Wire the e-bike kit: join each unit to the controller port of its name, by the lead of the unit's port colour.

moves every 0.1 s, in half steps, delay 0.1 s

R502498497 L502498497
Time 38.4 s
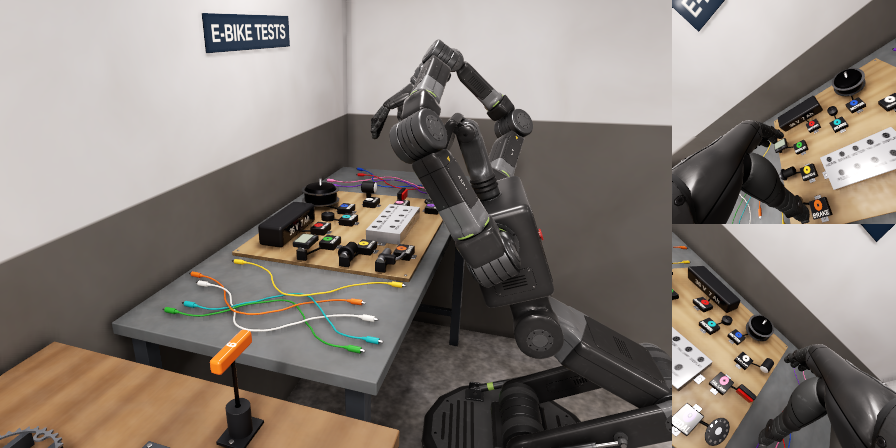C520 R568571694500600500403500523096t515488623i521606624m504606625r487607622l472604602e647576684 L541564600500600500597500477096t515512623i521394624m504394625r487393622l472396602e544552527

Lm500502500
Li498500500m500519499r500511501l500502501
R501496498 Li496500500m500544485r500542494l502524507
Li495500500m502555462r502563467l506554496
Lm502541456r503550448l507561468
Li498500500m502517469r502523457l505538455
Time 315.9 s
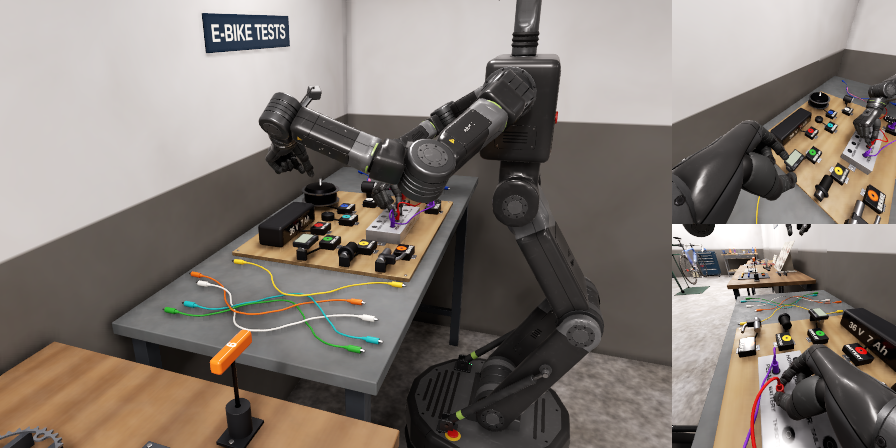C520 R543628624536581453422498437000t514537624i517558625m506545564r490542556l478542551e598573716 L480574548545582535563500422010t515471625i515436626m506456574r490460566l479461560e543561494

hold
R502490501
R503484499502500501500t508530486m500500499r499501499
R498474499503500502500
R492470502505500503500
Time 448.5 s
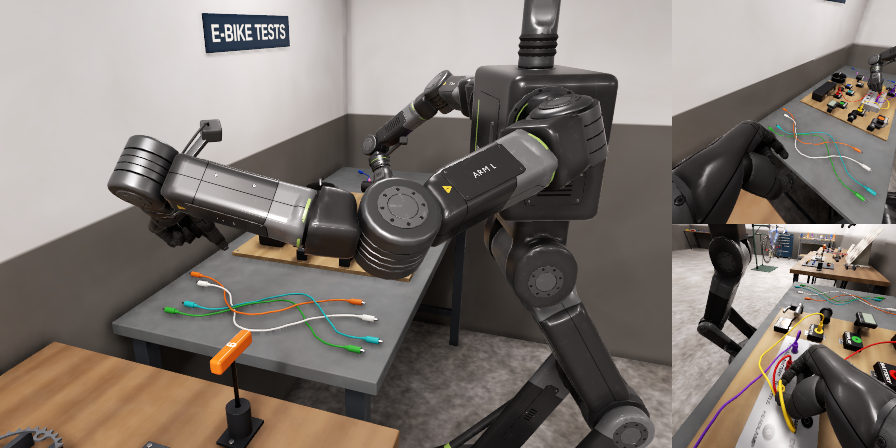C520 R548628635551585485464505407000t512537624i516558626m507545563r489544555l478542550e578540631 L451574440545582536562500422011t515471625i515434626m506456574r490460566l479461560e517553395

hold
hold
R501496498
hold
hold
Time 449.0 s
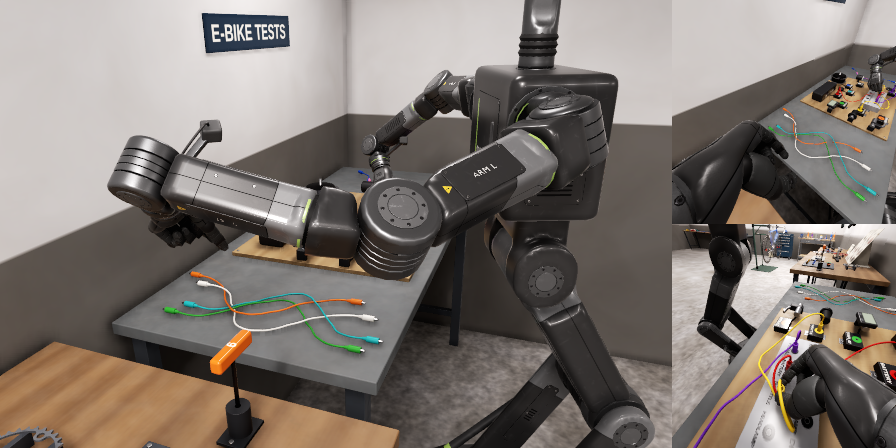C520 R548628635551585485464505407000t513537624i516558626m507545563r489544555l478542550e578540631 L451574440545582536562500422011t515471625i515434626m506456574r490460566l479461560e517553395

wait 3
Rt506527488i506471486r500499501l500500501
R501492498t504514495i503484493m500498503r500500503l501498503
R499492497t502498499i500500498m499500506r500498508l501497505
R499492497t502492500i499506499m499499507r500498506l501498507
Rt503491501i499507500
Rt502493501m500500502r500500502l500500503
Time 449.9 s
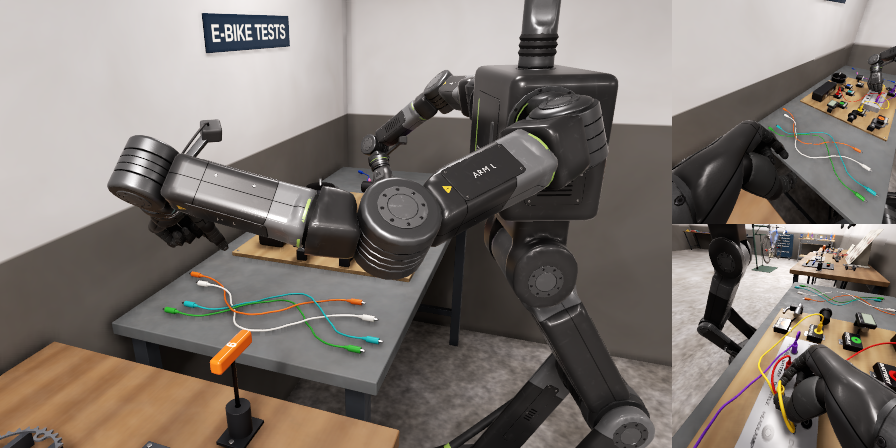C520 R548627635551585485464505407008t515531624i515563625m506543570r490541563l479539558e578540631 L451574440545582536562500422011t515471625i515434626m506456574r490460566l479461560e517553395

Rt501497500i500502500m500500502r500500502l500500502
Rt500501500m500500502
Rt500501500m500500502r500500502
Rm500500502
R498488499m500500502r500499501
R490474501
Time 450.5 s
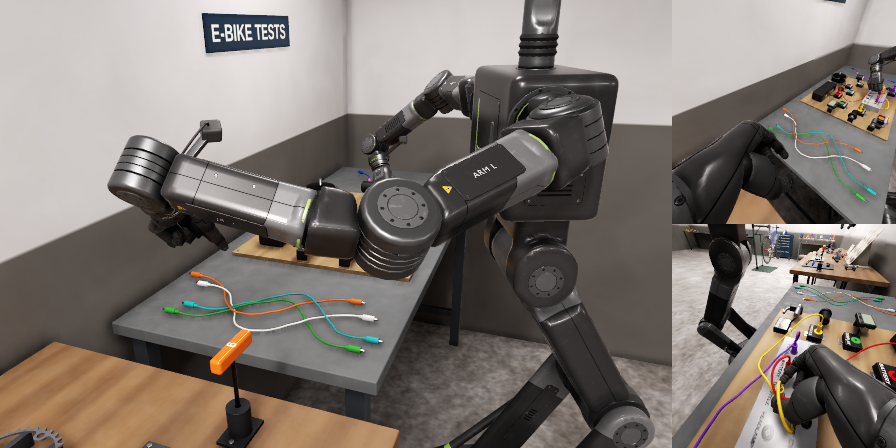C520 R548627635551585485464505407011t515529624i515565625m506543573r490541565l478539560e578540631 L451574440545582536562500422011t515471625i515434626m506456574r490460566l479461560e517553395

R481452504501500503500
R474432507502500504500
R471416508503500507500
R475408505505500510500
R481414504506498513500
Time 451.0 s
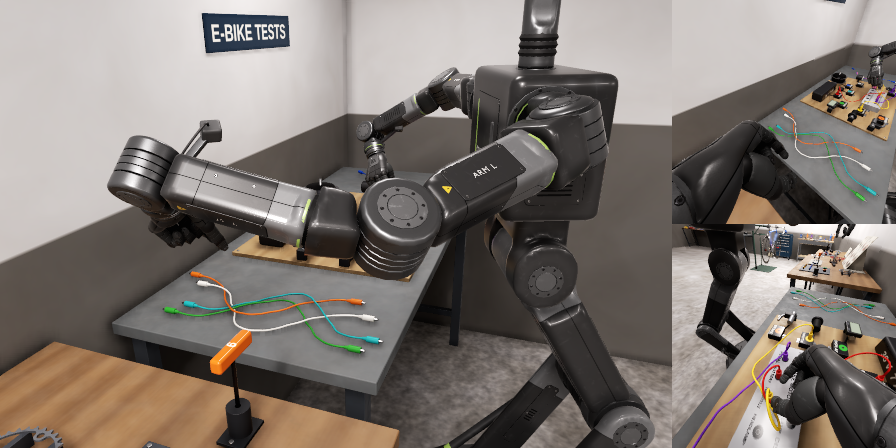C520 R542613637548587486464505407011t515529624i515565625m506543574r490540566l478539560e583537632 L451574440545582536562500422011t515471625i515434626m506456574r490460566l479461560e517553395

R487428501506498513500
R493452500503500509500
R498474499
R500492500
hold
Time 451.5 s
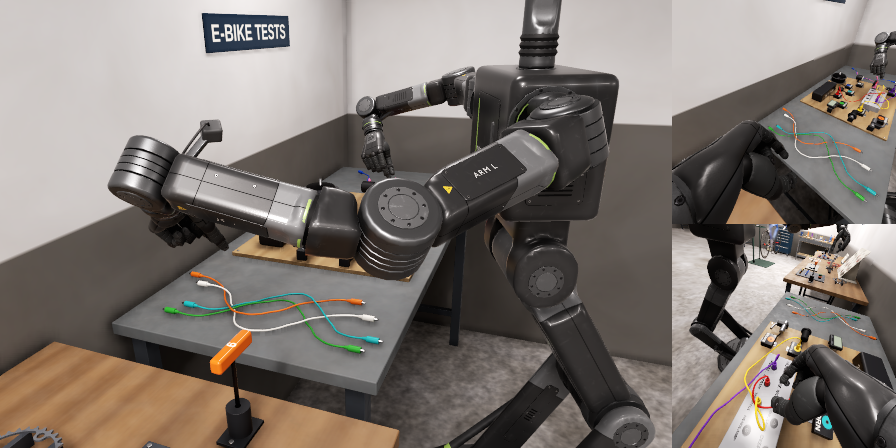C520 R539601638541591489464505407011t515529624i515565625m506543574r490540566l478539560e589537632 L451574440545582536562500422011t515471625i515434626m506456574r490460566l479461560e517553395

hold
hold
hold
B500498499
B499494497
B497486494
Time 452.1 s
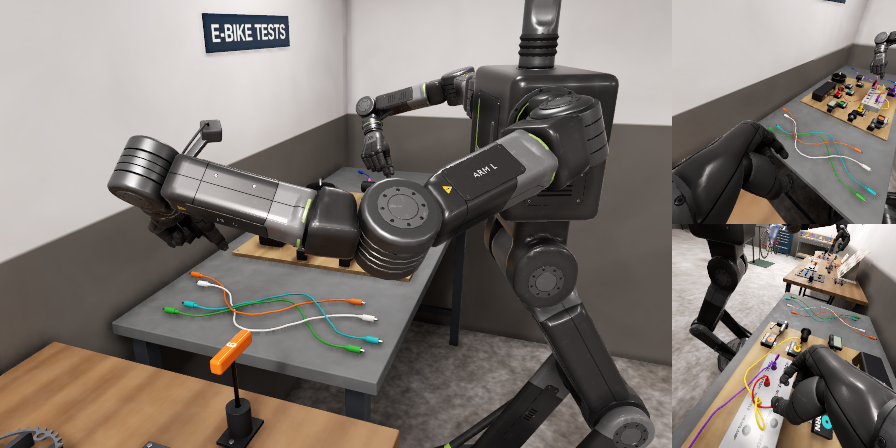C520 R539601638541591489464505407011t515529624i515565625m506543574r490540566l478539560e589537633 L451574441545582536562500422011t515471625i515434626m506456574r490460566l479461560e517553396

B496478491
R504500505 B494471487
B493465484
B492458481
B491453479
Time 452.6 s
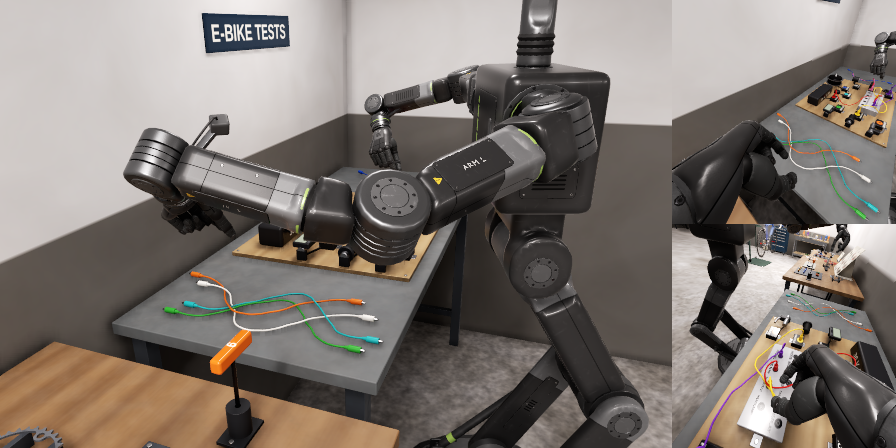C520 R549601653541591488460505409011t515529624i515565625m506543574r490540566l478539560e600537648 L452574460546582534559500419011t515471625i515434626m506456574r490460566l479461560e516553415

B489448477
B488444476
B488440474
B487438472
B486436471
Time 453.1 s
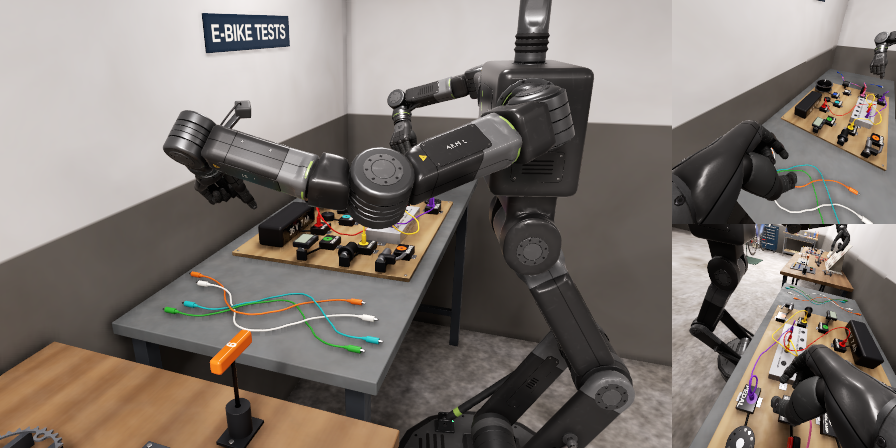C520 R570601684539591484452505412011t515529624i515565625m506543574r490540566l478539560e621537675 L457574500549582530552500414011t515471625i515434626m506456574r490460566l479461560e517553451

B486436471
B487436471
B487437472
B487438473
B488441474
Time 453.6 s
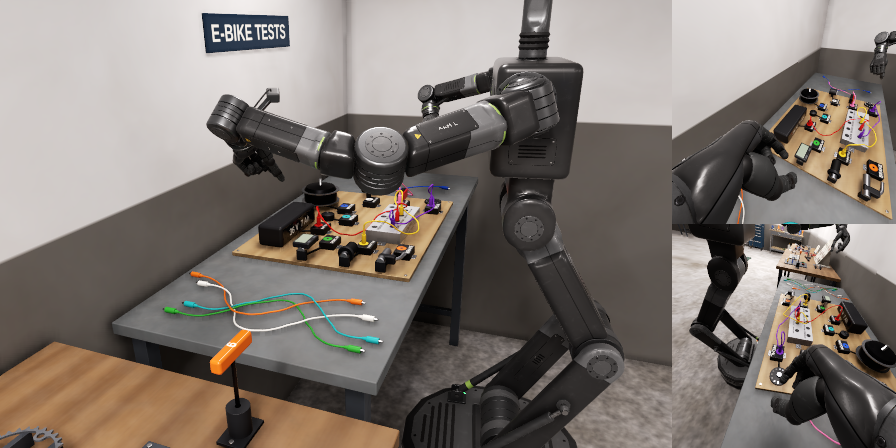C520 R598601718537591480443505418011t515529624i515565625m506543574r490540566l478539560e648537704 L467574547552582524543500409011t515471625i515434626m506456574r490460566l479461560e521553491

B489445475
B490449477
B490454480
B492459482
B493466485
